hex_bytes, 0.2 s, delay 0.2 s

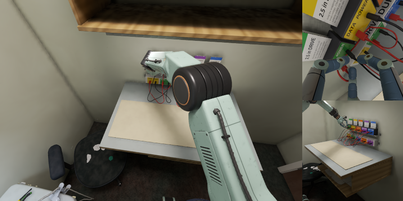R 28 509 690, 12 72 69, -11 70 -71, 20, tips 0 -16 146, 17 10 146, -17 9 145. Base. Head 8 50. Camera 1555, 0 77 64, 100 0 0

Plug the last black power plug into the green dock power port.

8058ED6D47F27FC7FBD918007F1804800800800800800800800800800800800
